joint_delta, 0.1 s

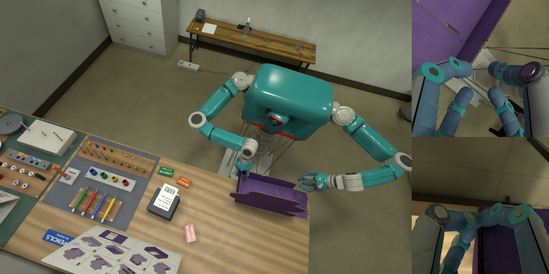R joints 67 38 -61 114 64 -93 25, 431 -98 28, 20 7 -98, 52 84 16, 6, tips 0 -5 116, 7 0 117, 0 15 119, -11 0 119. L joints 59 74 -48 117 -65 67 -34, 398 193 130, -6 -61 -79, 10 -79 60, 26, tips 0 20 123, 20 0 123, 0 -20 123, -20 0 123. Torso joints 363. Base. Camera 920 -202 1077, -51 -12 -85, -36 93 8

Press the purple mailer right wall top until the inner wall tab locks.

R500500500501499500500494t500503498i489500492m500485491r516500489 L430549518528549427562501t500500499i500500500m500500500r500500500 B500500500
